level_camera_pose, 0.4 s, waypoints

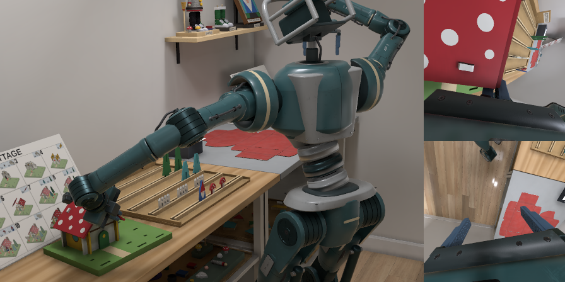R 408 252 2197, 0 100 1, -100 0 8, 110. L -289 607 1495, 22 62 75, 40 -76 51, 5. Base. Camera 1510, -1 26 97, 100 3 0
R602563799500600501400500508110 L428652624522562575540424551005 B500500500

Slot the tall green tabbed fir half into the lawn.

L428652623522562576540423551020
